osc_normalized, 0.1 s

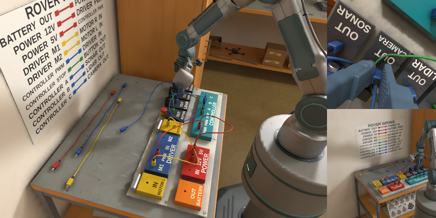R 511 -219 64, 0 3 -100, -32 95 3, 11. Base. Camera 391 710 726, 16 -75 -65, -97 -25 5

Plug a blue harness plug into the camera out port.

[0.000, -0.002, -0.011, -0.006, 0.001, 0.000, 1.00, 0.000, 0.000, 0.000]
